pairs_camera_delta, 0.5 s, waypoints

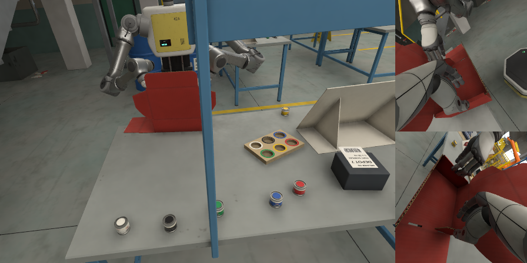R -203 -109 1151, -6 97 24, 92 14 -36, 30, tips 15 27 134, 25 73 135, 6 72 135, -12 71 131. L 13 -153 1179, 15 83 53, 99 -16 -3, 43, tips 14 -21 134, 24 -80 135, 7 -81 135, -11 -81 131. Base. Camera 1409, -8 -84 -54

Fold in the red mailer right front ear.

R: position x=-61 y=-48 z=+57 rotation rx=+7.2 ry=-8.0 rz=-16.7 grip=+36 thumb thumb_x=-3 thumb_y=-17 thumb_z=+0 index index_x=+0 index_y=+18 index_z=+0 middle middle_x=+0 middle_y=+18 middle_z=+0 ring ring_x=+0 ring_y=+20 ring_z=+0 | L: position x=-66 y=+51 z=-13 rotation rx=-1.3 ry=-8.7 rz=-0.4 grip=+41 thumb thumb_x=-4 thumb_y=+22 thumb_z=+0 index index_x=+1 index_y=-23 index_z=+0 middle middle_x=+0 middle_y=-22 middle_z=+0 ring ring_x=+0 ring_y=-22 ring_z=+0 | base forward=+0 left=+0 turn_left=+0.0
